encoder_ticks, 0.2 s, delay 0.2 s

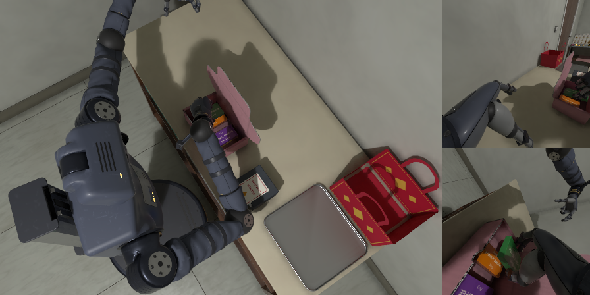R joints 55 -3 -71 104 36 -72 -16, 410 216 890, 49 9 -87, -14 99 3, 45, tips 14 17 124, 24 78 125, 6 75 125, -11 43 56, -22 42 51. L joints 48 65 4 48 99 -109 -32, 463 570 1029, -8 -59 -81, -91 37 -18, 96, tips 15 12 123, 23 -106 124, 6 -106 125, -10 -40 66, -21 -39 59. Torso joints 628. Base. Camera 235 -282 2054, 13 29 -95, 91 -41 0
2668,2018,1238,3235,2455,1226,1869,45,14,17,124,24,78,125,6,75,125,-11,43,56,-22,42,51,2596,2792,2088,2594,3178,813,1686,96,15,12,123,23,-106,124,6,-106,125,-10,-40,66,-21,-39,59,628,0,0,2048

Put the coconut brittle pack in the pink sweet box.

2669,2044,1182,3188,2449,1318,1874,30,16,36,120,23,66,123,6,68,124,-11,43,55,-21,41,52,2596,2793,2089,2595,3178,812,1687,96,15,12,123,23,-106,124,6,-106,125,-10,-40,66,-21,-39,59,627,0,0,2048
